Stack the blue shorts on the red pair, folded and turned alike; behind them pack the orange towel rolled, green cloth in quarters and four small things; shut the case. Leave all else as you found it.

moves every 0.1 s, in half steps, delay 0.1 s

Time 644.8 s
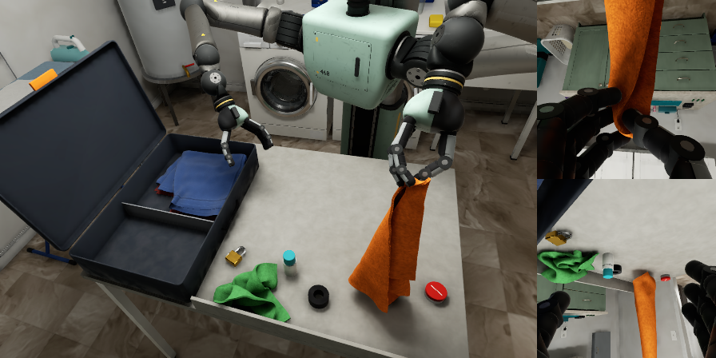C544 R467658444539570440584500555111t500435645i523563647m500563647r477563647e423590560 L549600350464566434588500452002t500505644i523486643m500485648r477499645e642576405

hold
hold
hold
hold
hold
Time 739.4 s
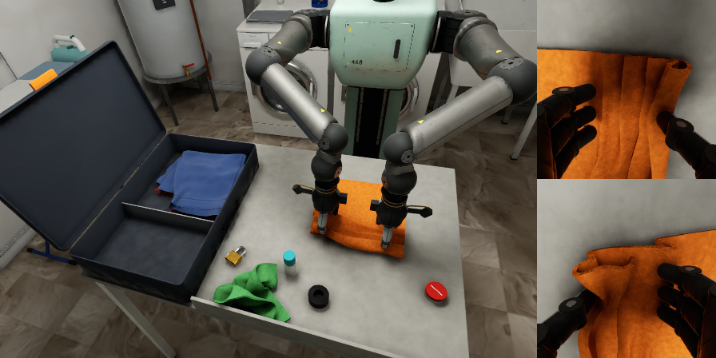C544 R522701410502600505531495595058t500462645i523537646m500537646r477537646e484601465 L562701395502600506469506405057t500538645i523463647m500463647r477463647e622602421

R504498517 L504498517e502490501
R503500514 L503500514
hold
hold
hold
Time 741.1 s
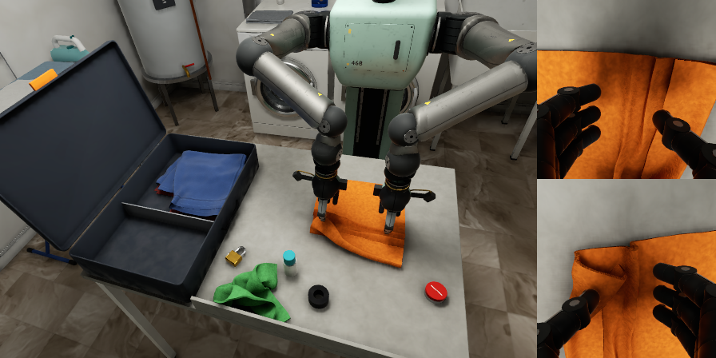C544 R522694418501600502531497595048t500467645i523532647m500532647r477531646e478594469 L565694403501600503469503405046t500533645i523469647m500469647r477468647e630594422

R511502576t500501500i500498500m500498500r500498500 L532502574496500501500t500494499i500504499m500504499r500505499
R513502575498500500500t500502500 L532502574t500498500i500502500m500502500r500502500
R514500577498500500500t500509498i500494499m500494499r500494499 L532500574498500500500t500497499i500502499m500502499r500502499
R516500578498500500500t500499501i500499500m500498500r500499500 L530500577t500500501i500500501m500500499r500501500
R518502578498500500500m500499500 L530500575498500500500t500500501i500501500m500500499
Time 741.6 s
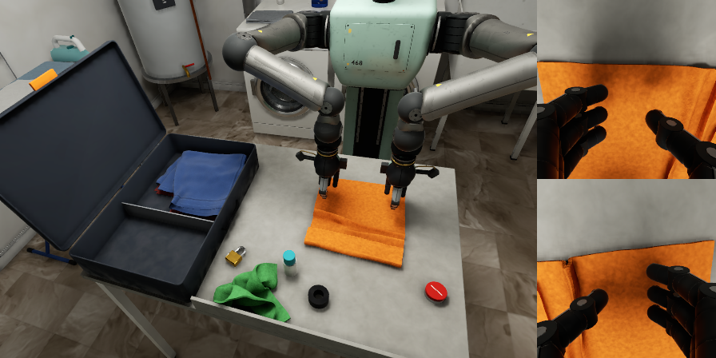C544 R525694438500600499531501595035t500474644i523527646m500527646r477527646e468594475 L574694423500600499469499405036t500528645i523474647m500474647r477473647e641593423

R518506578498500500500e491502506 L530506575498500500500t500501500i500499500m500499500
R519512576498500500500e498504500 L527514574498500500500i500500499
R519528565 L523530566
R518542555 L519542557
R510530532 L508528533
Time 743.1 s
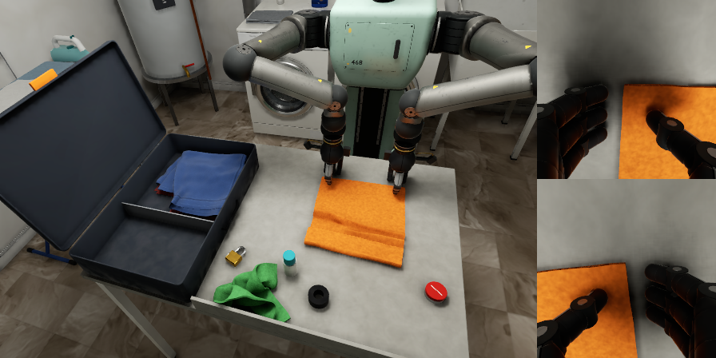C544 R531706461499600497531503595035t500473645i523526646m500526646r477526646e468602474 L582707446499600497469497405036t500528645i523474646m500474646r477474646e642601422

hold
hold
R498504500t500503500i500497501m500498501r500498501 L500502500t500497500i500502500m500502500r500503500
R497504497t500505500i500496501m500496501r500496501 L499502496t500496500i500504500m500504500r500505500
R497504495 L499502496
R497506495t500505500i500494500m500495500r500495500 L499502496t500496500i500503500m500504500r500505500
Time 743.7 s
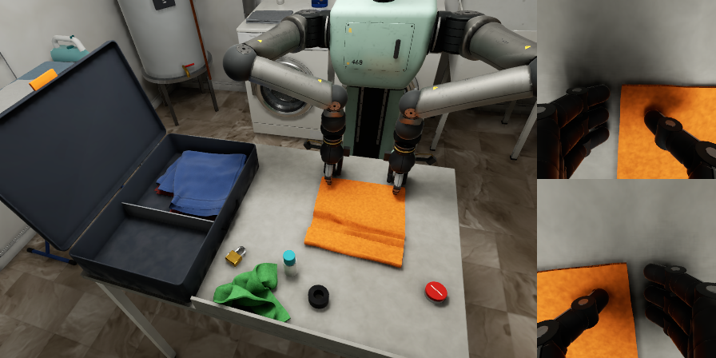C544 R531706461499600497531503595032t500475645i523524647m500524647r477524647e467602474 L582707446499600497469497405032t500526644i523476646m500476646r477477646e642601422

R497506495t500505500i500494500m500494500r500494500 L499502496t500496500i500504500m500504500r500505500
R497506495t500505500i500494500m500494500r500494500 L497500495i500503501m500504501
R497504495t500505500i500494500m500494500r500495500 L497500497t500497501i500503501m500504501r500505501
R497504495t500504500i500494500m500494500r500495500 L499502496t500497501i500504500m500504500r500505500
R497504497t500504501i500494500m500494500r500495500 L499500496t500497501i500505500m500506500r500505500
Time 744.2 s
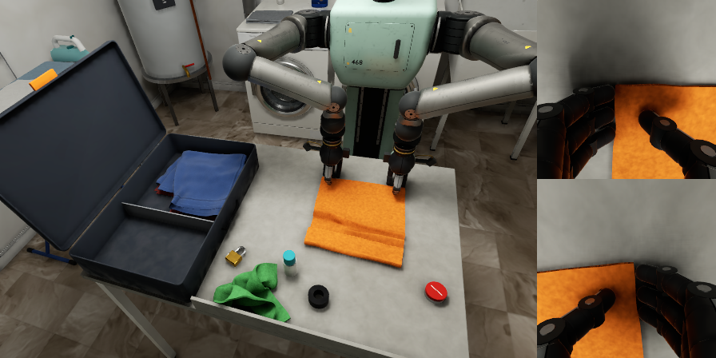C544 R531706459499600497531503595018t500481645i523517647m500517647r477518647e467602474 L581707444499600497469497405021t500520644i523481647m500481647r477483647e642601422

R497504497t500504501i500494500m500494500r500495500 L499502496t500497501i500505500m500506500r500506500
R497504495t500504501i500494500m500494500r500495500 L499502496t500496501i500505500m500505500r500505500
R497504495t500505500i500494500m500494500r500494500 L499502496t500496501i500505500m500506500r500505500
R497504497t500505500i500494500m500493500r500494500 L499502494t500496501i500505500m500506500r500506500
R497506497t500505500i500494500m500493499r500494500 L499502496t500496501i500505500m500506500r500506500
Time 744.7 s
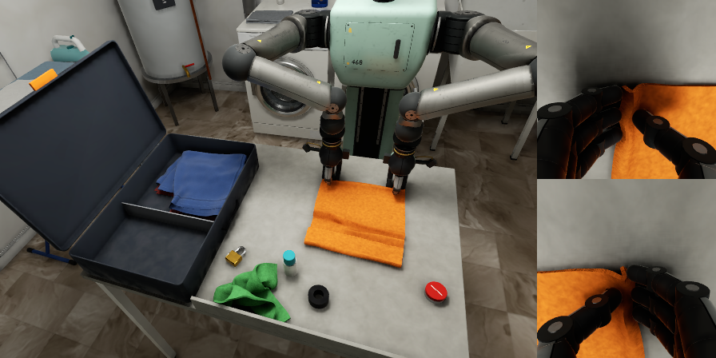C544 R530706458499600497531503595006t500487645i523509647m500511647r477511647e467602475 L581706443499600497469497405008t500514645i523488647m500488647r477491647e642601422

Rt500505500i500494499m500493499r500494499 L500502498t500496501i500505500m500507500r500506500
Rt500505500i500494499m500492499r500494499 Lt500495500i500505500m500508499r500506499
Rt500499500r500494500 Lt500500499i500505500m500509499
Rm500497499r500495500 Li500506500m500504498
Rt500511495i500496498m500492496r500496498 Li500506500r500503500
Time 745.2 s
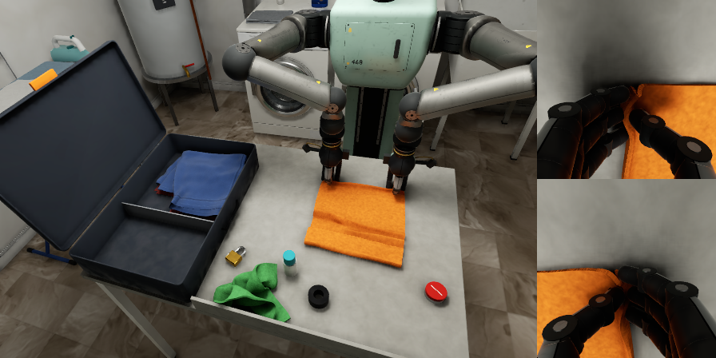C544 R530706458499600497531503595002t500489646i523501646m500508648r477504647e467602475 L581706442499600497469497405003t500512645i523494647m500492649r477497647e642601422

Rt500521490i500492496m500487494r500492495 Lt500494498i500502499m500508497r500503499
Rt500528485i500488494m500483492r500488493 Lt500484494i500506496m500513495r500507496
Rr500489494 Lt500476488i500510493m500518492r500512493
Rt500524486 Lt500474486i500510494m500519491r500512493
Ri500495497
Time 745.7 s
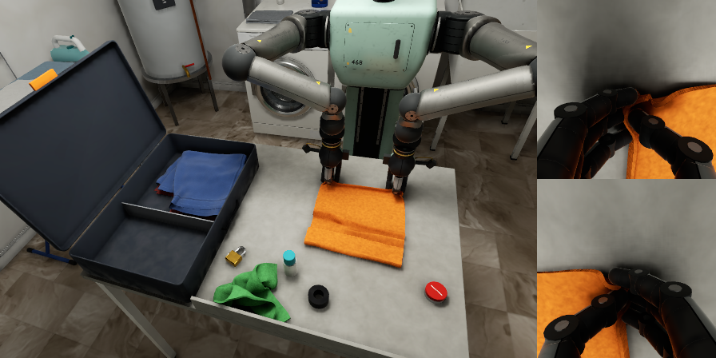C544 R530706457499600497531503595000t500493644i523493642m500509647r477500645e467602475 L581706442499600497469497405001t500510644i523502644m500492648r477501645e642601422

hold
R499502502 L502500501
R500492502498500500500 L502490501498500500500
R500482500 L502480500496500501500
R498476500497500503500i500499499 L502474500496500501500
R498474500497500503500t500515491m500482492 L502472500496500501500
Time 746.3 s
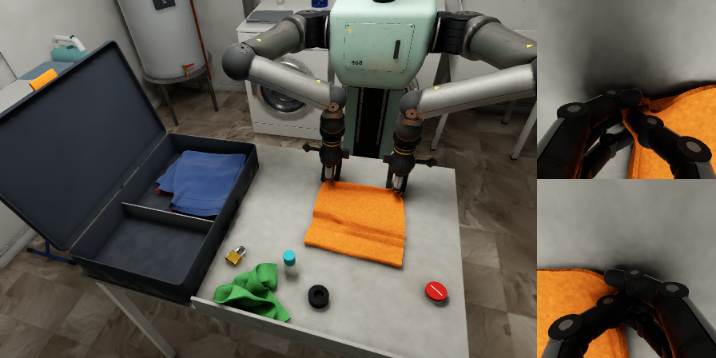C544 R530704457499600496531504595000t500500641i523489640m500508648r477496643e467601475 L581704442498600496469496405001t500509644i523505642m500491648r477503644e643599422

R502472500496500501500i500499500 L502472500i500502499
R502472500 L501472498498500500500
R500474500498500500500m500479490 L500474498496500501500r500505497
R500476500496500501500t500514491m500478490e501478504 L498476500
R500484500 L500484502
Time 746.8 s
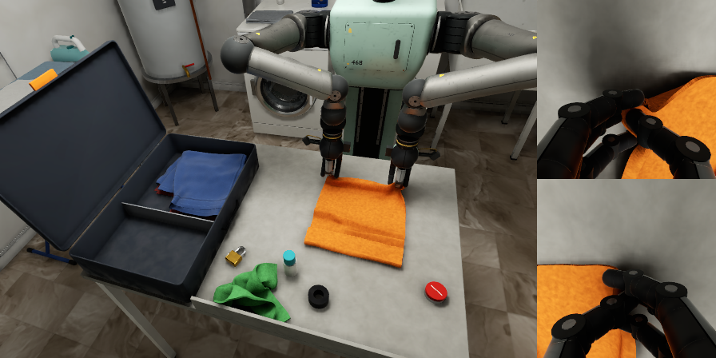C544 R530697456498600494531507595000t500502640i523488640m500511649r477491640e467596476 L581697441498600493469493405000t500508644i523506641m500490648r477506643e645595423

hold
Ri500499500r500499500
Rt500514491
Rm500477490
hold
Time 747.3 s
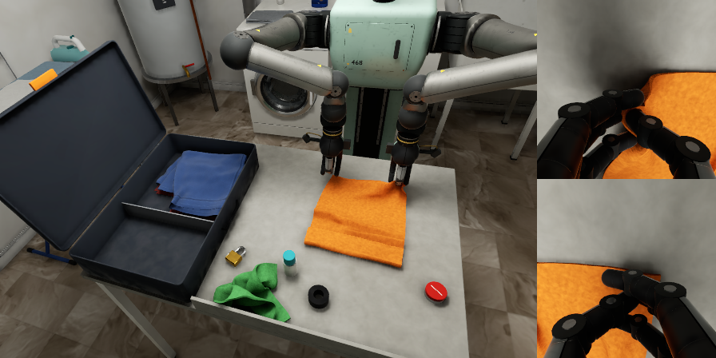C544 R530695456498600492531508595000t500503640i523488640m500511649r477490640e467594476 L581695441497600493469492405000t500508644i523506641m500490648r477506643e645593424

Rt500491504i500516506m500493497r500514506
Rm500494497
Rt500491503m500494497
Rt500496502m500495498
Rt500499501r500501501
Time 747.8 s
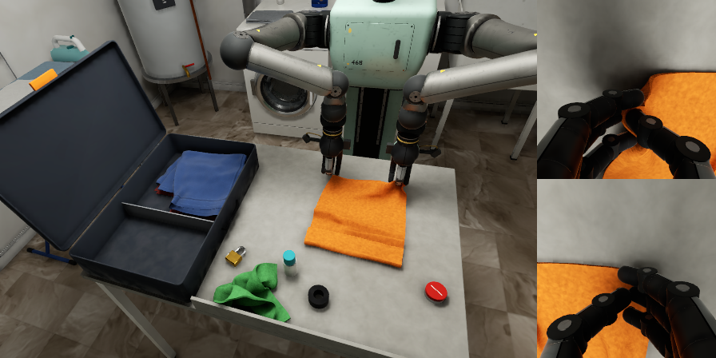C544 R530695456498600492531508595000t500495644i523502646m500509648r477503646e467594476 L581695441498600493469492405000t500508644i523506641m500490648r477506643e645593423

Rt500502499i500499500m500495498
Ri500499500r500499500
Rt500503499
hold
R501502504t500500499i500502500m500497499r500501500 L499502504
R502508510502500500500t500489501i500513501m500508500r500512501 L500508508
R503514514t500480501i500523501m500518500r500522501 L502514510502500500500
R503516514502500500500t500474500i500527500m500523499r500527500 L503516512
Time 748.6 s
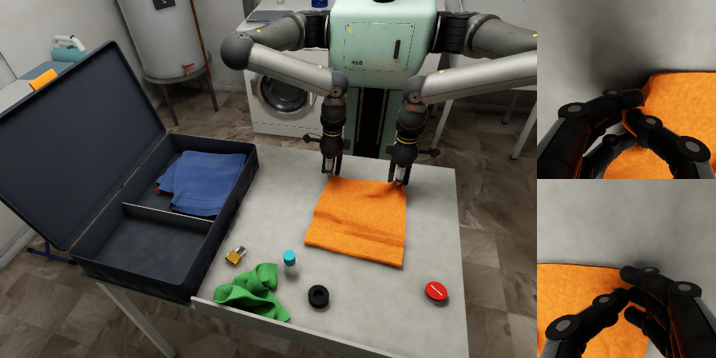C544 R530696457498600493531508595000t500493644i523505646m500509648r477505646e467595476 L581696441497600493469492405000t500508644i523506641m500490648r477506643e645594423

R503516514502500500500t500478500m500520499 L503516512502500500500
R502516514502500500500i500512499m500512499r500513499 L501516512502500500500
R501512512502500500500t500493500m500505499 L501512510502500500500
L500504506
Ri500501500r500501500 L501500504
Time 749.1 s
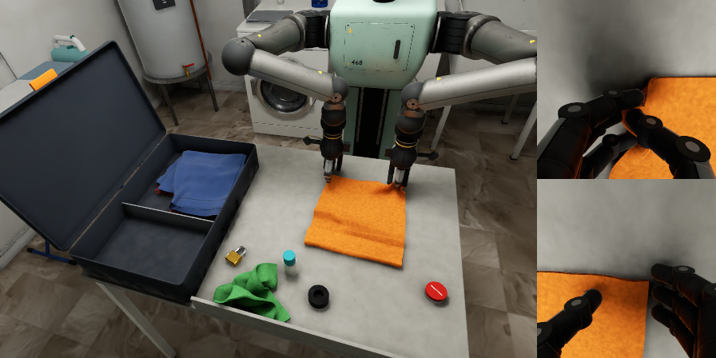C544 R531701460498600495531505595049t500466645i523532646m500533647r477532646e467598475 L582701444498600495469495405000t500508644i523506641m500490648r477506643e644598423

R500500502
hold
hold
R501500504502500500500 L499500504t500481488i500499500m500518492r500502498
R501502506 L502502508502500500500t500497496i500485504m500503497r500487503e494496501
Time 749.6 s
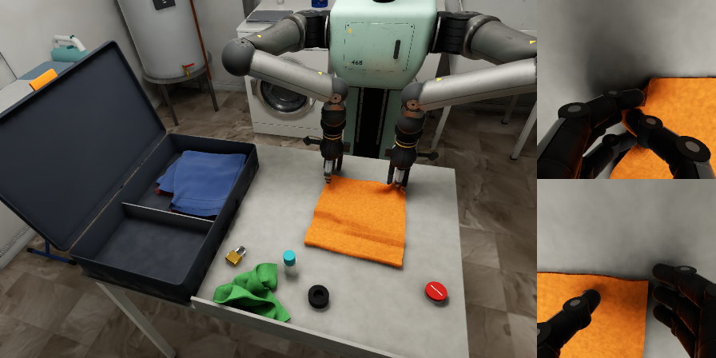C544 R531701460498600495531505595050t500466645i523533646m500533646r477533646e467598475 L582701444498600495469495405000t500508644i523506641m500490648r477506643e644598423

R503504505 L502504510t500517500i500472505m500487498r500473504e496498501
R501504506502500500500 L502502510t500526502i500467505m500480499r500468504
R501502506 L502502510502500500500t500529502i500476502m500478499
R501502506 L502504508t500518501i500483500r500482500
L501502506t500508500m500493500r500490500
